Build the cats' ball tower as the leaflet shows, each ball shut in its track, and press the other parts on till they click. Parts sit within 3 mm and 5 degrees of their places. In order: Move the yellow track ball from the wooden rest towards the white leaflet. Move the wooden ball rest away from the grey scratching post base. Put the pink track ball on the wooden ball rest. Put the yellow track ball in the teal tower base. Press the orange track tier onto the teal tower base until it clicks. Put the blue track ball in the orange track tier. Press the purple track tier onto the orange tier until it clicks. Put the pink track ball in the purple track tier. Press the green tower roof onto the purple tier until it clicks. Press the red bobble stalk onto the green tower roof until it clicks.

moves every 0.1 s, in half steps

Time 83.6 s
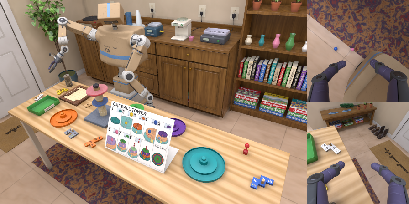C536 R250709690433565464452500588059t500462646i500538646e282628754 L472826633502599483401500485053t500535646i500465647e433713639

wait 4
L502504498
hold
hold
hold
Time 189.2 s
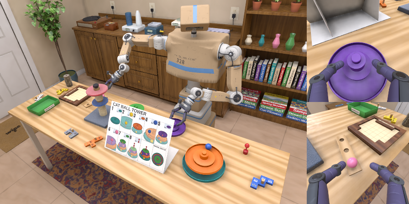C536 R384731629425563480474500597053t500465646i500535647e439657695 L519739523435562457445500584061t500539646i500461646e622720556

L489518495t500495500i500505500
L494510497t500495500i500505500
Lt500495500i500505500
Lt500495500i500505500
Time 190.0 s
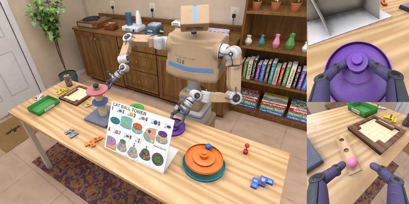C536 R384731629425563480474500597053t500465646i500535647e439657695 L518742522434562457446500584043t500529646i500469647e621720556

L500456502t500478492i500533487
L506432495t500470487i500544478
L517418484500498500500
L538426460500486500500t500470487i500543479
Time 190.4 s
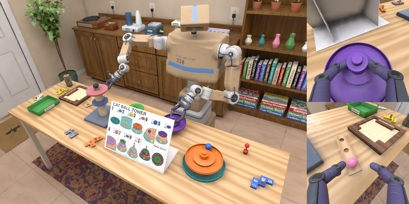C536 R384731629425563480474500597053t500465646i500535647e439657695 L519730520434562457445500584038t500527646i500472646e616722561

L558442442500476500500
L567454429500472500500
L569460423500470500500
L566466417498470498500
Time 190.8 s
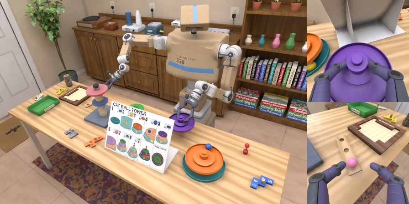C536 R384731629425563480474500597053t500465646i500535647e439657695 L532720506443562446431500573038t500526645i500472646e611723567

L564468413498470498500
L557472408500470500500
L551476402500470500500
L542482401498472500500
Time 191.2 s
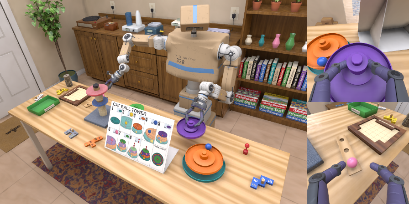C536 R384731629425563480474500597053t500465646i500535647e439657695 L543715489454562437419500559038t500526645i500472646e611720557

L537484406498474500500
L528486421498480500500
L518490444500486500500
L509494473500492500500
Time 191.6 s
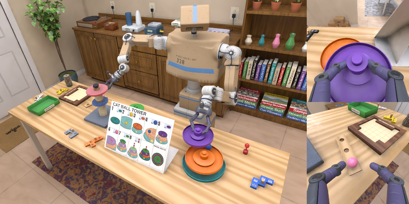C536 R384731629425563480474500597053t500465646i500535647e439657695 L550713470465562430410500544038t500526645i500472646e612715547

hold
hold
L498496502498500500500
hold
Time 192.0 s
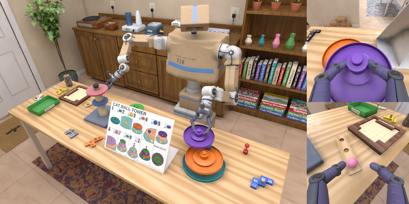C536 R384731629425563480474500597053t500465646i500535647e439657695 L550713469466562429410500543038t500526645i500472646e613714545

hold
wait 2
L498498504
hold
hold
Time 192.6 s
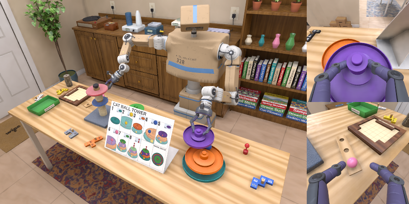C536 R384731629425563480474500597053t500465646i500535647e439657695 L550713469466562429410500543038t500526645i500472646e613714545

hold
L503498486
L506500463498500500500e493490487
L513500432496500500500e492482477
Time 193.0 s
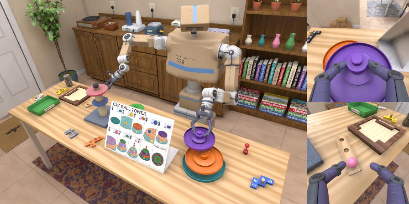C536 R384731629425563480474500597053t500465646i500535647e439657695 L551713463466561429410501543038t500526645i500472646e613713544

L517502412496500502500e493476469
L516502416496500502500e493474469
L515502430496500502500
L510504459496500500500
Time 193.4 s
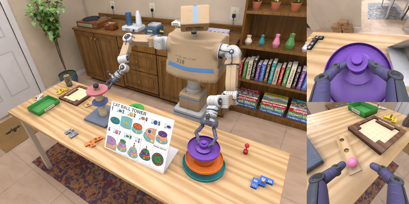C536 R384731629425563480474500597053t500465646i500535647e439656695 L554715447466560428410500543038t500526645i500472646e611708538

L506510481
L502514496
L500516502
L500516504
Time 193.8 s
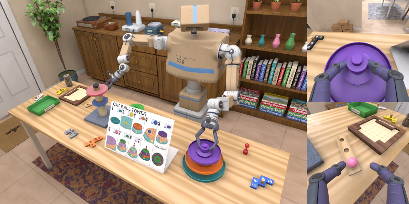C536 R384731629425563480474500597053t500465646i500535647e439656695 L554718445466559427410501543038t500526645i500472646e612708537

L500516504
L500518504
R500500500 L501522508
R505504487 L503528510
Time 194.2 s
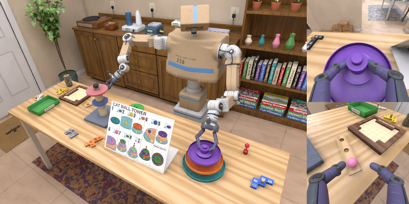C536 R384731629425563480474501597053t500465646i500535647e438656695 L554720445465558426410500543038t500526645i500471646e614709538

R508512475 L503534510
R493530473 L503534510
R476548478 L503530510
R473548487 L503518506
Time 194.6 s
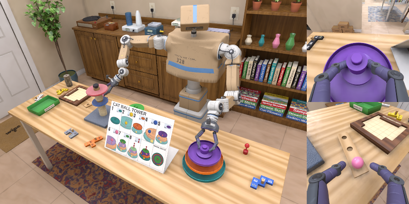C536 R382739624425563480475500597053t500465646i500535647e435657687 L554720445465557425410500543038t500526645i500471646e614709539

R475538490t500505500i500495500 L500502504
R481526496 L500494504
R486520497t500506500i500495500 L500488504
R492510501t500506500i500495500 L500488504
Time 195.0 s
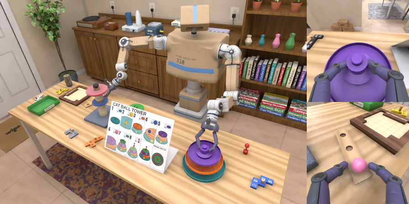C536 R378744622425563480475500597043t500470646i500530647e433660681 L554720445466560427410501543038t500526645i500471646e612709538

Rt500506500i500495500
Rt500506500i500495500
Rt500506500i500495500
Rt500506500i500495500 L498490504
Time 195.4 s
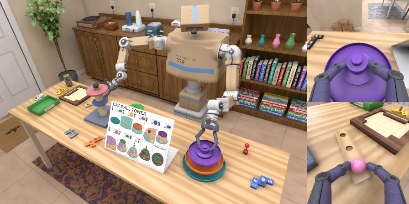C536 R378744622425563480474500597034t500476647i500526647e433660681 L554720445466560427410501543038t500526645i500471646e612709538

Rt500511496i500484495
R499500506t500521491i500468486
R497500508t500529485i500456476
R497498508
Rt500529486i500457477
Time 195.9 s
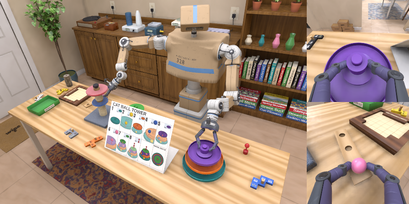C536 R378744623425563480474500597029t500479646i500525646e433660682 L554719445466559427410501543038t500526645i500471646e612709538

R498498504
hold
hold
R500488504
R500472504
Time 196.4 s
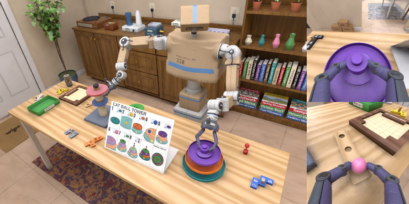C536 R378742623425563480474500597029t500479646i500525646e433659683 L554719445466559427410501543038t500526645i500471646e612708538

R500452502
R498442500
R498448502
R498460504
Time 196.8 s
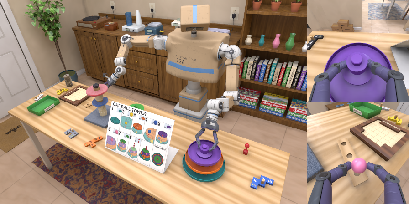C536 R378732623425563480474501597029t500479646i500525646e435657688 L554719445466559427410501543038t500526645i500471646e612708538

R500480502
R498494502
hold
hold
L500496504
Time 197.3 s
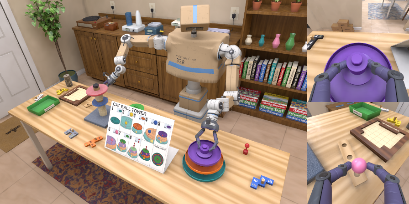C536 R378730623425563480474500597029t500479646i500525646e435656689 L554719445466559427410501543038t500526645i500471646e612708538

L500500504t500477492i500534487
Lt500492498i500512497
Lt500501500i500499500
Lt500503500i500497500
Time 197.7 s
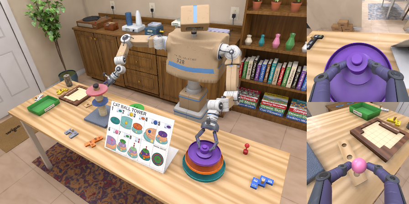C536 R378730623425563480474500597029t500479646i500525646e435656689 L554720445466559427410501543041t500527646i500470646e613709538

Lt500505500i500496500
Lt500511500i500491500
R500498502 Li500493500
Lt500506500i500496500
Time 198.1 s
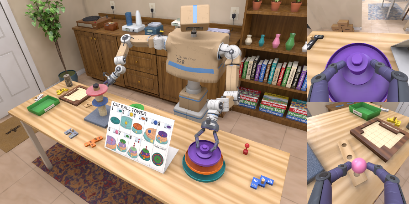C536 R378730623425563480474500597029t500480646i500525646e435656688 L554719445466559427410501543058t500537646i500463646e612709538

Lt500501500
hold
R502498500 L500494504t500503500i500497500
R515496488500496500500 L503480510
R531494471500490500500 L506462520
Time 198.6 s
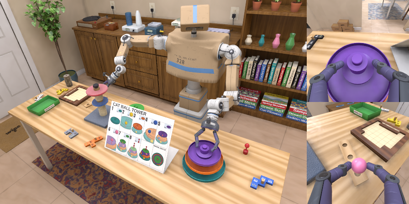C536 R379730622425563479473500596029t500480646i500525646e435656688 L554718446466559427410501543064t500541646i500460646e612709538

R551492451498484500500 L510448539
R568488433498478500500 L514446559502502500500t500494500i500506500
R577486426498476500500 L514474579504504498500t500497500i500505500
R577486424500476500500 L512508595506504497500t500487498i500519497
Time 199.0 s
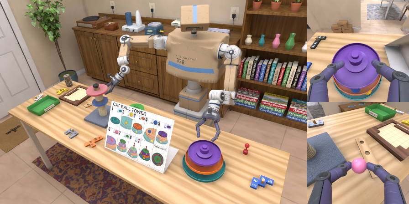C536 R392728609429562468460501592029t500480646i500525646e433656684 L557710456465560428410501544058t500538646i500463646e608713544

R580486420500474500500 L511530605506504497500t500495500i500505500
R579486422498474500500e484492437 L509538606506506495500t500496501i500503501
R577488424498476500500e487494429 L506540604506506495500t500495500i500507499
R576484420498476502500e490494419 L507540606508506497500t500485497i500522494e526530576
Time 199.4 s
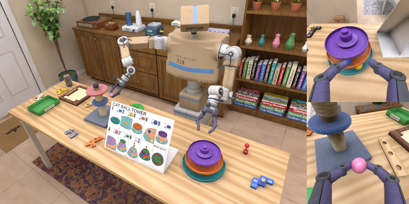C536 R408725592435562456444501583029t500480646i500525646e430656671 L559717478464563432412501548043t500531646i500471646e611722560

R580486420500474500500e493496412 L509540606508506497500t500499500i500499500e535522573
R577486422500474500500e499494412 L508542604506506497500e550518561
R579486422500476500500e505494411 L509542606506506497500t500508502e573510545
R581486422498476500500e509494411 L506540602508506497500e581502526
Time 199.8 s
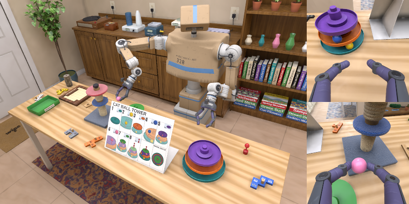C536 R425723575444561445431501572029t500480646i500525646e429655653 L561726499462566435414501551040t500529646i500472646e623725572

R581486422498474500500 L502532584e569496509
R577484422500476500500 L502524560506504497500e544494500
R577484422500476500500 L499514534e520496502
R577484424498476500500 Le504500504
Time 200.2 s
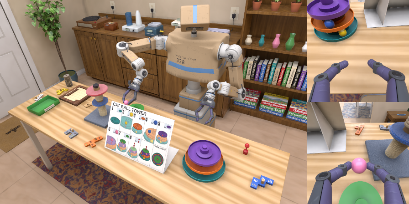C536 R441720558454561435419501559029t500480646i500525646e433653635 L563731511462569438415500553043t500530646i500471646e634724572

R579486424498474500500 L497502506
R581484422498474500500
R577484424498474500500
R579482422498474500500
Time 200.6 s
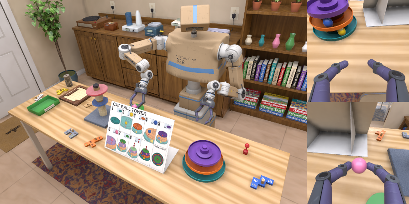C536 R458717541466560428410501543029t500480646i500525646e439653622 L562731512462569439415500553043t500530646i500471646e634724572

R577484422498474500500
R581484422498474500500
R577484424498474500500
R579482422498474500500
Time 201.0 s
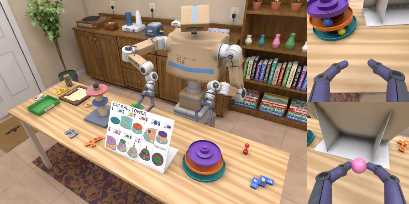C536 R475715524479560422404500526029t500480646i500525646e447653611 L562731512462569439415500553043t500530646i500471646e634724572

R575482424498474500500
R571484427498476500500
R560486440498480500500
R540488460498486498500
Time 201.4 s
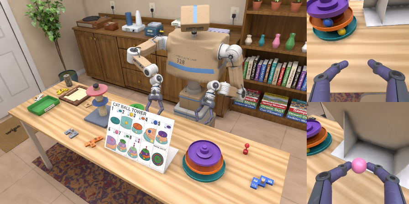C536 R490712508491559420401500511029t500480646i500525646e457652602 L562731512462569439415500553043t500530646i500471646e634724572

R518492482498492498500
R506494495
hold
hold
hold
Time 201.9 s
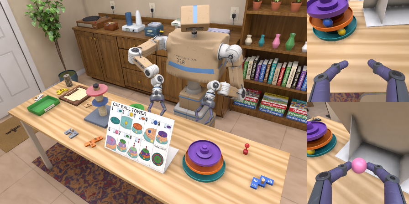C536 R492711505495559419400501507029t500480646i500525646e458652601 L562731512462569439415500553043t500530646i500471646e634724572

hold
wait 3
R498496502 B500502500
B500510500
B500523500
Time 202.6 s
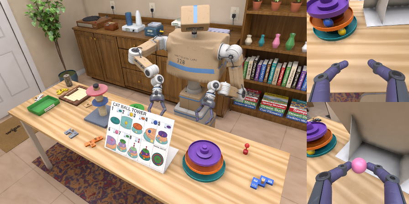C536 R493711505495559419400501507029t500480646i500525646e460652600 L563731511462569439415500553043t500530646i500471646e636724572

Rt500528487i500456476 B499536500
B499547500
R502498502 B499554500
L500498502 B498561500
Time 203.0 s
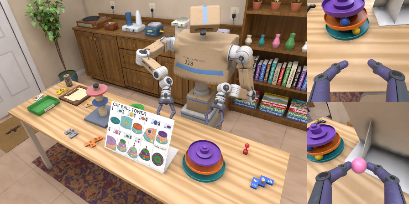C536 R509711495495559419400501507029t500479646i500525646e475652591 L579731501462569439415500553043t500530646i500471646e651724562

B498566499
B498568499
B497567500
B497564500
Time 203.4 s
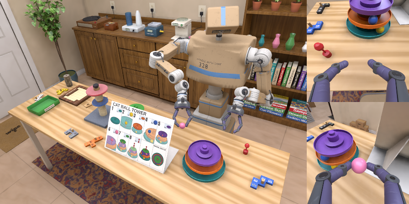C536 R532711481495559419400501507029t500479646i500525646e499652577 L603731487462569439415500553043t500530646i500471646e675724549

B498559500
B499550500
B499540500
B499529500
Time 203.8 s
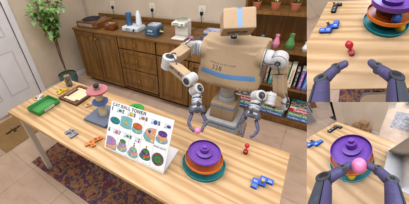C536 R551711470494559419400501507029t500479646i500525646e517652566 L621731476462569439415500553043t500530646i500471646e693724537

B499515500
hold
hold
hold
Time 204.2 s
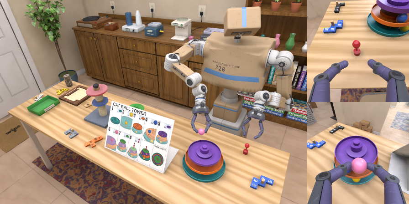C536 R554711469495559419400501507029t500479646i500525646e520652565 L624731475462569439415500553043t500530646i500471646e697724535

hold
hold
hold
hold
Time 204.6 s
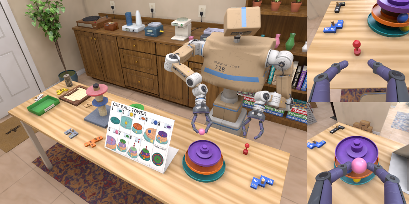C536 R554711468495559419400501507029t500479646i500525646e521652564 L624731475462569439415500553043t500530646i500471646e697724536

R501500490
R504506476 L498498500
R506522463 L490500483
R506538463 L480508466
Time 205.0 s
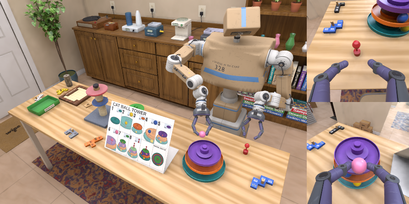C536 R555714464495559419400501507029t500479646i500525646e524654562 L623732473462569439415500553043t500530646i500471646e696724535

R504540476 L469524457
R503532492 L466542459500502502500
R500522502 L478552466e565406349
R500518504t500521491i500465484 L491552473500500500500t500495500i500504500e544416395
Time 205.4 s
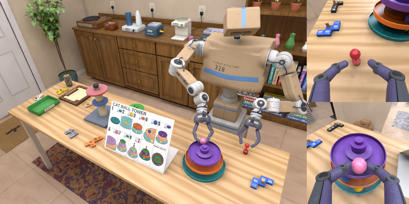C536 R555721460495559419400501507029t500479646i500525646e528659560 L617739465461569439415500553043t500530646i500471646e704712509

Rt500508498i500487497 L494542482e517450446
R500500504t500499500i500501500 L493528491t500495500i500504500e502478476
Rt500497500i500503500 L496514496t500495500i500504500e497494492
R500498504t500496500i500505500 Lt500495500i500504500e496500500
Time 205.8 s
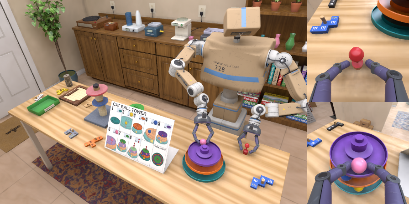C536 R555723460495559419400501507034t500477646i500527647e528660560 L616746461462569439415500553033t500524646i500475646e706705501

Rt500488500i500509500 Lt500495500i500504500
Ri500507500 L500498504500500500500t500495500i500504500
Rt500493500i500503500 Lt500495500i500504500
Rt500499500i500499500 Lt500495500i500504500
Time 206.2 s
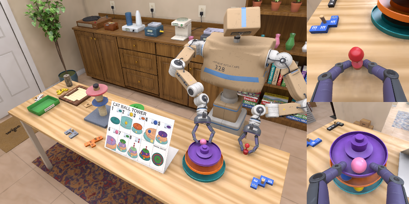C536 R556723460495559419400501507052t500466646i500534647e528660560 L616746461462569439415500553023t500519646i500479646e706705501

R500496502 L500498502t500495498i500508498
R502496502i500499500 Lt500484493i500524490
L502498502t500475486i500538479
Lt500472485i500540477
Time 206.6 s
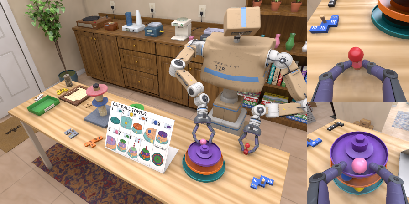C536 R556723460495559419400501507050t500467646i500533647e528660560 L617746461462569439415500553018t500516645i500481646e706705501

Lt500472485i500540477
hold
R499486508t500497500i500503500 L498490504
R500468516 L496476504e487530529
R497450530 L494454505e466562566
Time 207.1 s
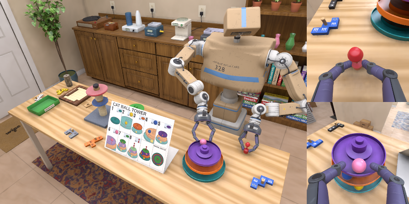C536 R556720461495559419400501507054t500465646i500535647e527658560 L616744461461569439415500553018t500516645i500481646e706707504

R489440547500504500500 L494434505e429590608
R468450566500510500500t500499500i500502500 L502434502e401584617
R448474580502518500500i500501500 L506446501
R434500585502524500500t500499500 L504464500
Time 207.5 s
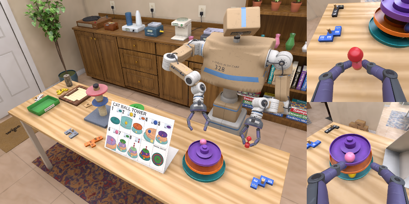C536 R548711476488559420401501516057t500463646i500537647e518652567 L616732462461569439416500554018t500516645i500481646e689723526

R430512585502526500500 L502478500
R428516588502526500500
R430516585502526500500
R428518588502526500500
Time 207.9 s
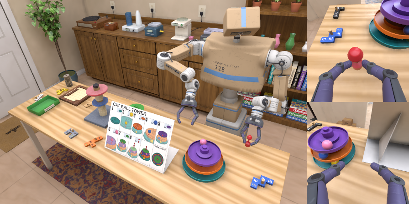C536 R533714493474559423406502533057t500463646i500537647e508653576 L617731461462569439415500553018t500516645i500481646e686724529

R428518588502526500500
R426518588502526500500
R428516586502526502500
R428516586502526502500
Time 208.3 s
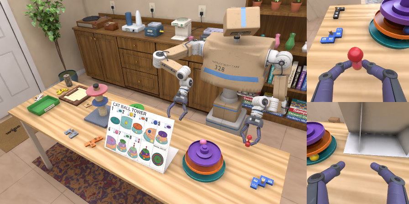C536 R518718511462560429413501549057t500463646i500537647e502655585 L616731461462569439415500553018t500516645i500481646e686724528

R428518588502528500500e479494532
R428518586502526500500e485472530
R426516586502526502500e485470532 Le497498494
R425516588502528502500e482490540
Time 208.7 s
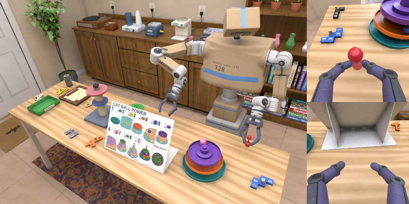C536 R503722529450560437422501563057t500463646i500537647e498651593 L616730461462569439415500553018t500516645i500481646e685724529

R426516586502528500500e480502556
R427520588502526500500
R428516586502526500500 L500498502
R430514585502526500500
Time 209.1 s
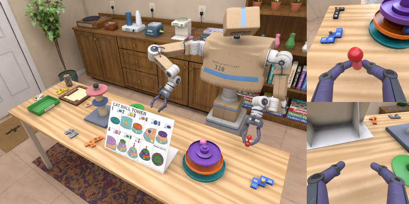C536 R488726547440561449436501577057t500463646i500537647e493653609 L616731461462569439415500553018t500516645i500481646e686723528

R430514585502526500500
R430514583500524500500
R432514583500524500500
R441510574500520502500e514516603
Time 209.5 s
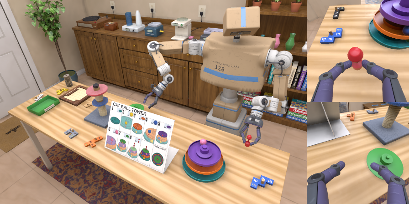C536 R473730564432562461450501587057t500463646i500537647e492655633 L616730462462569439415500553018t500516645i500481646e686723528

R455506555500514502500e516514575
R471502535500510500500e510508543 Le502500496
hold
Lt500473486i500541476
